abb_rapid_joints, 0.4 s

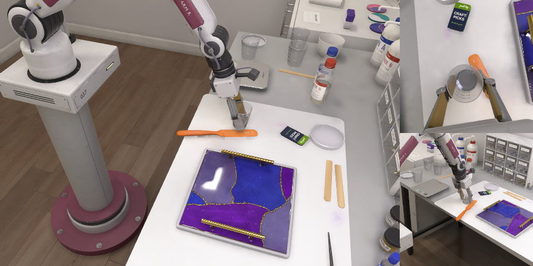R joints -5 45 100 0 14 -1, 645 54 30, 35 3 -94, 9 -100 0, 56. Camera 737 -727 721, -20 69 -70, 96 30 2
MoveAbsJ [-4.9,45.4,100.1,0.5,13.7,-0.7], vmax, fine, tool0;
g_MoveTo 55.6;

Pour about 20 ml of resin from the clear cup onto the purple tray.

MoveAbsJ [-4.0,40.0,99.6,-1.7,19.3,-0.9], vmax, fine, tool0;
g_MoveTo 50.8;
